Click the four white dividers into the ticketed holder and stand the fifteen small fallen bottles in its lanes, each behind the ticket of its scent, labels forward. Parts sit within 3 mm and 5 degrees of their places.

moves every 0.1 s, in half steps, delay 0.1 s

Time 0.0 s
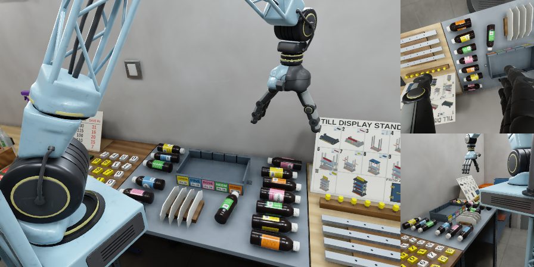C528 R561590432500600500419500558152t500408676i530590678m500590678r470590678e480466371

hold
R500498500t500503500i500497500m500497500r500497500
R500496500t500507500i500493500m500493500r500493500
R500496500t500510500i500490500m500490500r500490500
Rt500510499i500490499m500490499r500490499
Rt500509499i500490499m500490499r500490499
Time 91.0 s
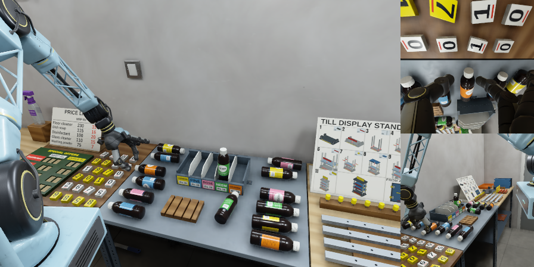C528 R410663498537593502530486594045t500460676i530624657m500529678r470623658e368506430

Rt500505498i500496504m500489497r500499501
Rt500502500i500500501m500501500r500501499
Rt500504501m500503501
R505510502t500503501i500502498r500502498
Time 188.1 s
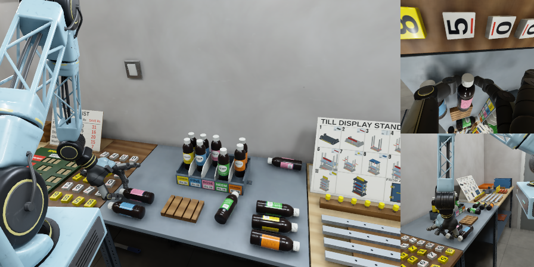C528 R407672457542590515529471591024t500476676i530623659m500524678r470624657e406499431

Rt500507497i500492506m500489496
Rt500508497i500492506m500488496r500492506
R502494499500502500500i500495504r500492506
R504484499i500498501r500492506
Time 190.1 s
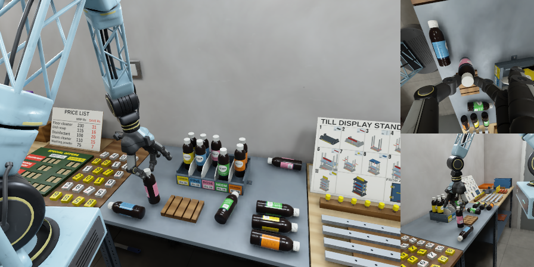C528 R441639445510599503552492585021t500477675i530602674m500522677r470600675e444470388

R504492501506500511500
hold
hold
hold
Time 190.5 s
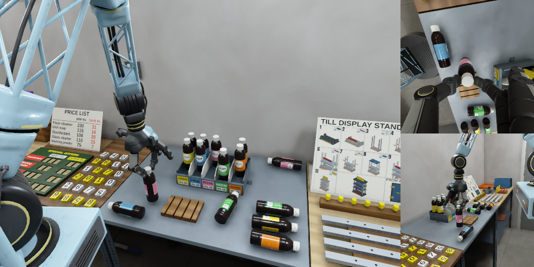C528 R442638445504600506552492585021t500477675i530602674m500522677r470600675e450469383

R506490498500494500500
R512476498500484500500t500511496i500507496m500483494r500500499
R521464499500472500500t500514495m500480492e510488461
R530456500500462500500i500506496m500479492r500499500e514486453
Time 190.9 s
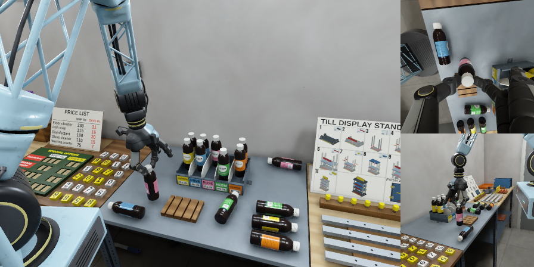C528 R444635445504600507545492589021t500477675i530603673m500521677r470599675e451469380

R535456503501456502500r500496502e527492449
R541458503501452502500e539500448
R544462504500448500500i500503498e546506450
R544464506500446500500e549512452
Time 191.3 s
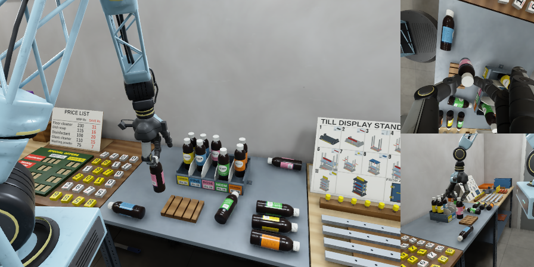C528 R452626445501600508513492599020t500477675i530604673m500521677r470596676e456466369

R549466508498440501500e558520455
R556470510498434501500
R562472515501430502500
R565474518501426502500
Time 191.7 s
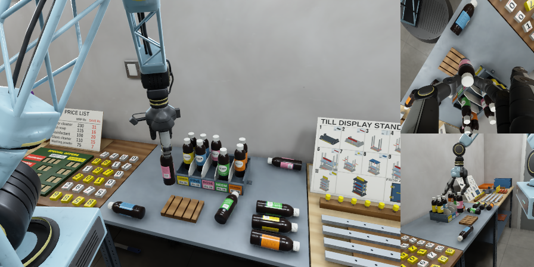C528 R463619447498600507467493594020t500477675i530605672m500521677r470595676e468470359

R567476522500422500500e582554468
R569480527500420500500e583562478
R568486532500420500500e578566488
R565490535502422499500e571570499
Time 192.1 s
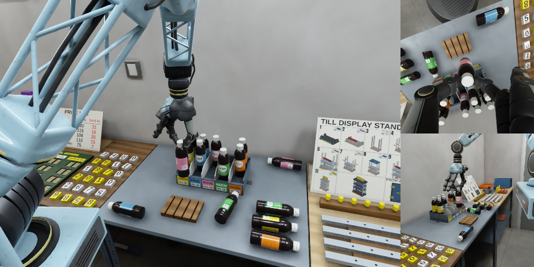C528 R477614452494600504420493560020t500477675i530605672m500521677r470595676e486481352

R562494540502422499500e565572510
R560498545499420498500e558572520
R556504553499422498500e551576533
R554508560502422499500
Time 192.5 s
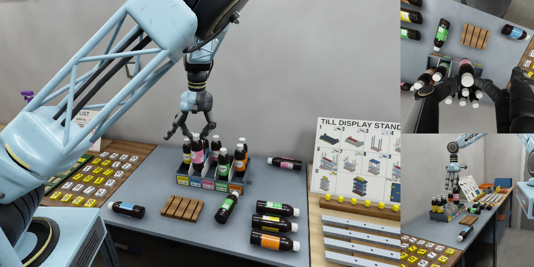C528 R491613461493600500400493505020t500477675i530605672m500521677r470595676e501497353

R549512563502426499500
R544516565501434497500
R533516559501450497500
R521510542501468497500
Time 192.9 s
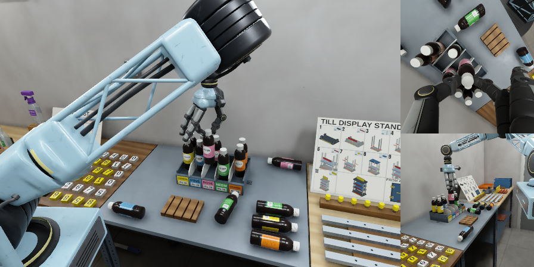C528 R501616474493600497411492455020t500477675i530605672m500521677r470595676e509513364

R510504524501482497500
R501500510
hold
hold
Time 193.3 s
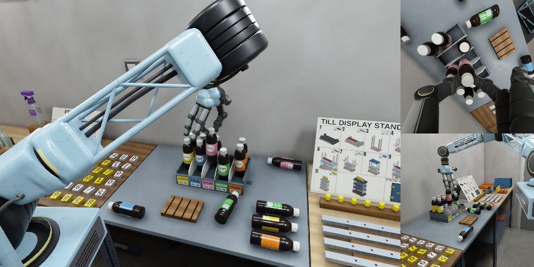C528 R504617479494600496417493445020t500477675i530605672m500521677r470595676e509518369

R501508502e506512504
R503520508
R505530513498500501500
R503534516
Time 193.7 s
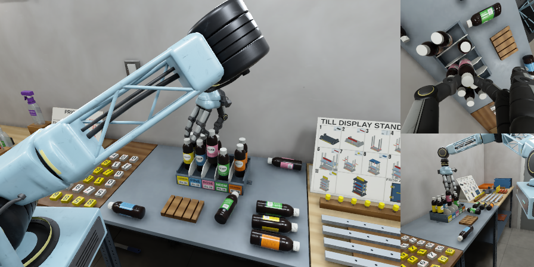C528 R504620480494600496417493445020t500477675i530605672m500521677r470595676e510520370

R501538515499498498500
R503540508
R501538504
R501534502e508524506
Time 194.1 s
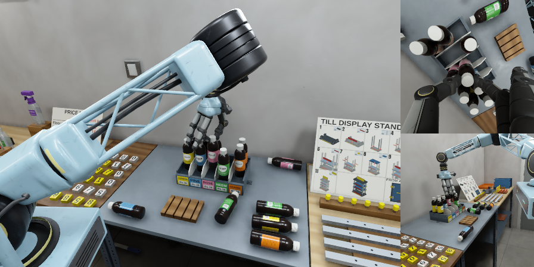C528 R505629482495600495417493444020t500477675i530605672m500521677r470595676e511525375

R500522500e507518502
R499508498e503506501
Re500498500
hold
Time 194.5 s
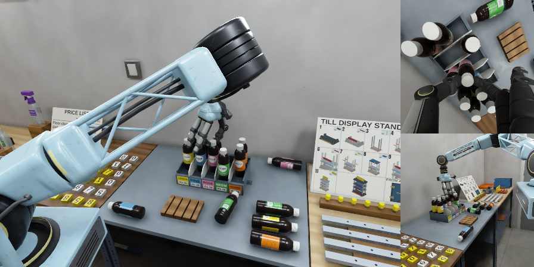C528 R505633483495600496417493444020t500477675i530605672m500521677r470595676e512528376

hold
R502498499501502502500
R499496498
R499498498
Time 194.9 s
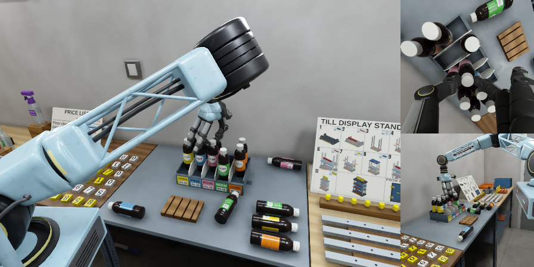C528 R505633483494600496417493445020t500477675i530605672m500521677r470595676e512528375

hold
R497502499
hold
R500504500
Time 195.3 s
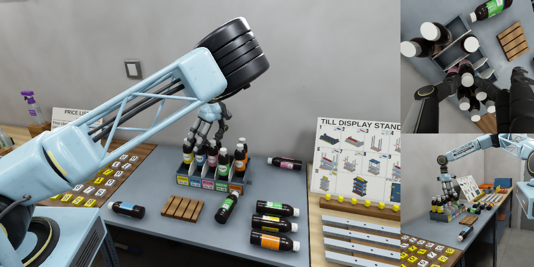C528 R505633482494600496417493445020t500477675i530605672m500521677r470595676e512528375

R500504500
R500504500
hold
hold
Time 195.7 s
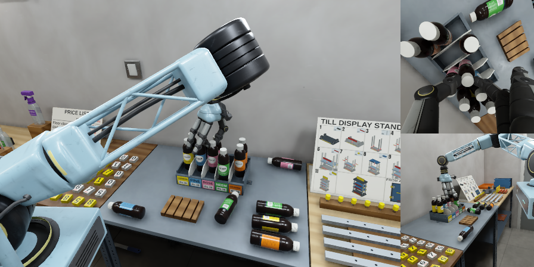C528 R505634482494600496417493445020t500477675i530605672m500521677r470595676e512529375

R500504500t500510497i500502499m500485495
R500506500t500503499i500501500m500495499
Rt500499500m500500501
R500504500m500501500
R500494500t500499500
R498480501m500498499
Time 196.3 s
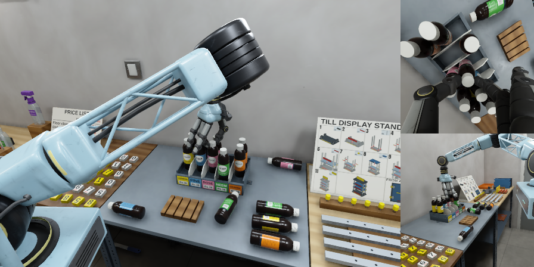C528 R505634482494600496417493445024t500476675i530605672m500524678r470595676e512529375

R490456501500504500500t500498500m500500499
R479440505500510500500t500495500m500504499
R455448511500514500500t500495500i500503498m500504500r500504498e482468504
R440472516500516500500i500508494r500516491
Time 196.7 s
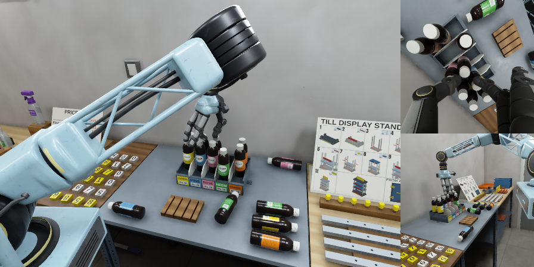C528 R501624483494600497414493449028t500473675i530605672m500525677r470595676e510523375

R448506514i500514490m500502501r500517491
R465526508498504501500i500512492r500516490
R484524503499502503500t500499500r500514490
R494510502i500506495m500501500
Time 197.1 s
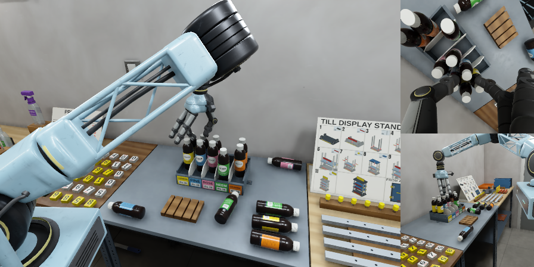C528 R491626486494600496411493455033t500471675i530615665m500527678r470613666e507521378

Ri500508493r500509493
Ri500507494
R500504500t500501500m500498500r500503497
R499524498
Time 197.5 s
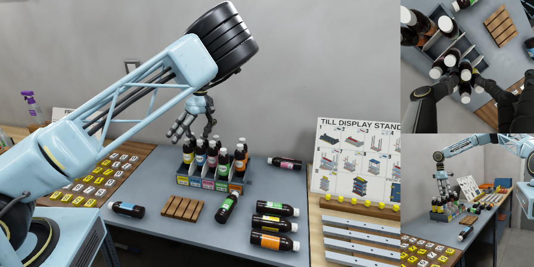C528 R491627486493600496411492455035t500470675i530623658m500528678r470622659e507522379

R497542499t500505499i500497503m500491498r500499500
R498534501t500502500i500501499m500498500r500503497e508518504
R500516500t500504500m500496500e506512500
Rt500503501m500497501
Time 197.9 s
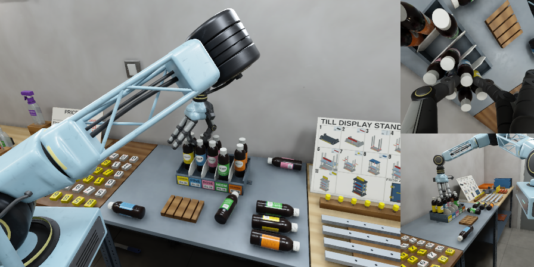C528 R491633486493600496411492455027t500473675i530623659m500523677r470619662e508525380

Rt500504501
Rt500499500m500500501
Rt500504498i500502498m500493497r500503497
Rt500510496i500498501m500484494r500499501
Rt500514495i500494505m500479491r500495504
